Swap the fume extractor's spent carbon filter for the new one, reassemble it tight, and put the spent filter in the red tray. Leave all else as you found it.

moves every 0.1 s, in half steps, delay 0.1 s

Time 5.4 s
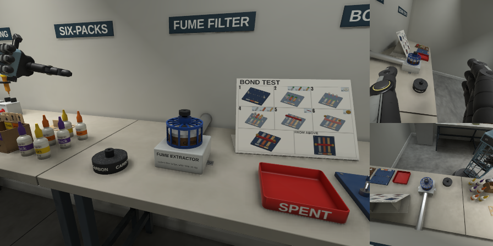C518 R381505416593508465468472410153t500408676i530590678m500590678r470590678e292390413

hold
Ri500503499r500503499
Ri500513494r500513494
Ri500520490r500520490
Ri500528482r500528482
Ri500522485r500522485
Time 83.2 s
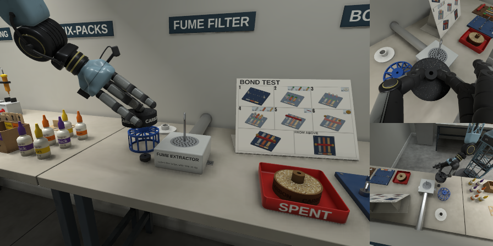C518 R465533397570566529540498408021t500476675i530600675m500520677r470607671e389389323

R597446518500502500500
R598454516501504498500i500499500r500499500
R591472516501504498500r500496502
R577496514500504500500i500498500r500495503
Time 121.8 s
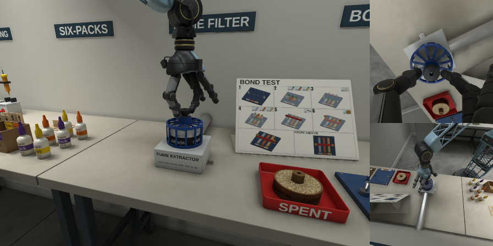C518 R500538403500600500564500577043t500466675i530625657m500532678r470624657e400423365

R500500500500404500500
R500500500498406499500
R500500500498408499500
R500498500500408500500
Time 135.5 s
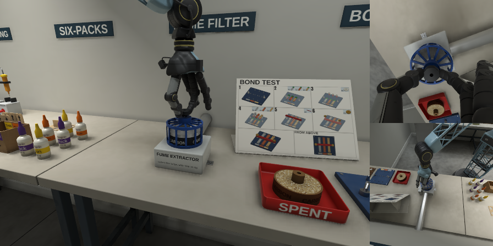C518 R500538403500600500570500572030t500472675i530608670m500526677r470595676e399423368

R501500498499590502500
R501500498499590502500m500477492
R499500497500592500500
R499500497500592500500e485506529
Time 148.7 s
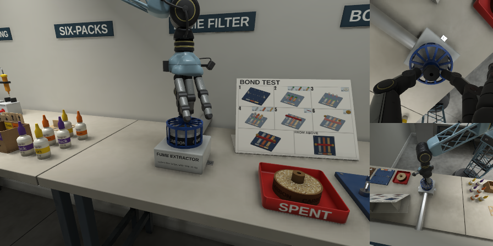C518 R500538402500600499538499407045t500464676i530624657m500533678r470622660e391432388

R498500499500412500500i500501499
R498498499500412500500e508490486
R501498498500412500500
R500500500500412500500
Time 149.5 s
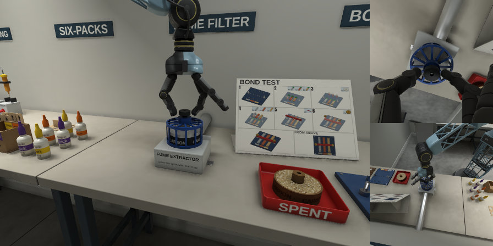C518 R500538403500600500599500513045t500465676i530625657m500533678r470625657e395427379

hold
hold
R500502500500504500500t500502500m500499500
Rt500505500m500496500
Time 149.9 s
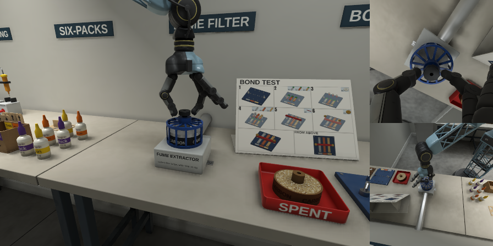C518 R500538402500600500597500524045t500465676i530625657m500533678r470625657e395426378

R498502499500504500500t500506500m500492500
R498500499t500506500m500495500
Rt500506500m500495500
Rt500506500m500501500
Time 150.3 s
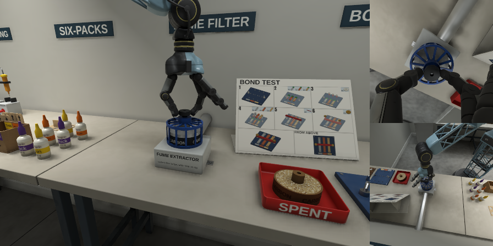C518 R500539402500600500598500522036t500470676i530625657m500529678r470625657e395426379

R500500500t500506498i500498502m500489497r500498502
R500500500500506500500t500512496i500494505m500479493r500494505
R502500501500536500500t500516493i500493506m500471489r500493506
R500500500500570500500t500516494i500492506m500473490r500492506e493512521
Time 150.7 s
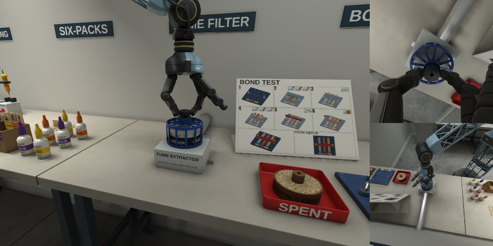C518 R500539402500600500598500518032t500473676i530622660m500527678r470621660e395426379

R500500500500590500500t500518493i500492506m500471489r500492506
R500500500500594500500t500520493i500492506m500469488r500492506
R500500500502592501500t500521492i500492505m500467486r500492505
R500500500502592501500t500522492i500492505m500466486r500492505
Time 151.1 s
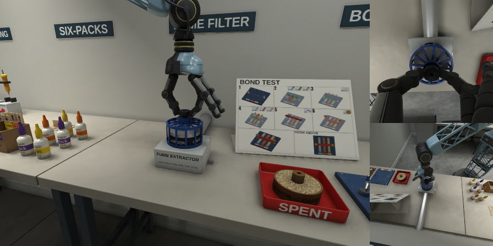C518 R500539403500600500590500456031t500473676i530612667m500526678r470612667e393429383

R498500499500592500500t500521492i500492505m500467486r500492505e490514524
R498500499500594500500i500492505r500492505
R498500499500592500500i500492505m500468487r500492505
R498500499500592500500
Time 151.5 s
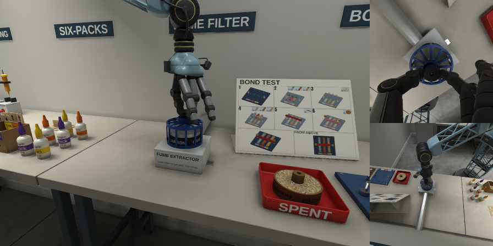C518 R500539403500600500543500410031t500473676i530603673m500526678r470603673e392431387

R499500497499590502500
R499500497502590501500
R503500499500590500500e495518517
R505500498500570500500
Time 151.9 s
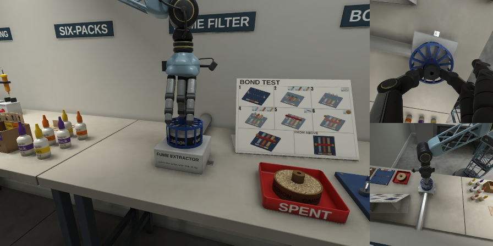C518 R499539403500600500481500402029t500473675i530599675m500525678r470598675e390434390

R503500499500534500500
Rt500519493m500471488r500501499
hold
hold
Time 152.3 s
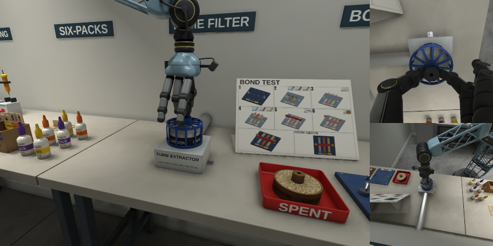C518 R500539402500600500461500408029t500473675i530599675m500525678r470598675e390436392

Rm500472489r500498500
hold
R499500497r500497501
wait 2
R499498497t500513496m500480493
Rt500504499m500494498
Rt500499500m500501500r500501500
hold
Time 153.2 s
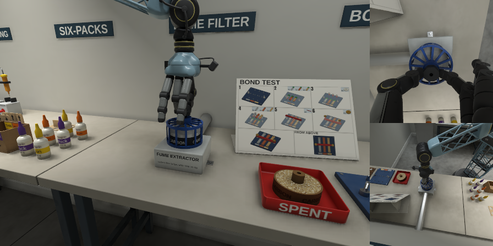C518 R500539402500600500461500408030t500472676i530599675m500525678r470596676e390436392

R501498498m500501500
R501496498t500500499
R501482498t500498500m500503500
R498464499t500493500i500510494m500507500r500510494
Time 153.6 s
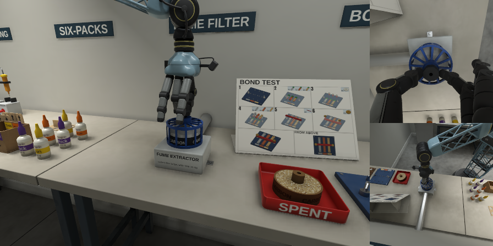C518 R500538402500600500460500409034t500470676i530599675m500527678r470597676e390435392

R494446498501492492500t500488500i500515491m500510500r500517490
R490440498503482484500t500487500i500515490m500512500r500522486
R482438497505476478500t500488500i500514490m500512500r500518488
R474444491505474478500t500489500i500511491m500512500r500512491e435412513
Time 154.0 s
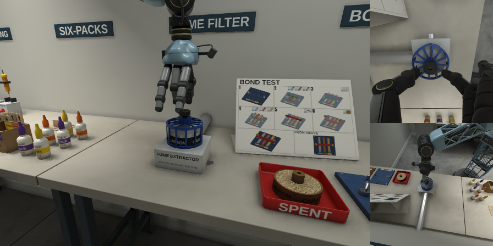C518 R499529402506600501465503406052t500461676i530611668m500536678r470612667e385426393

R467450486503474477500i500510492r500506495e431412507
R460454483503476477500r500503497
R450460480502476479500i500504497
R447466477502478481500r500503497
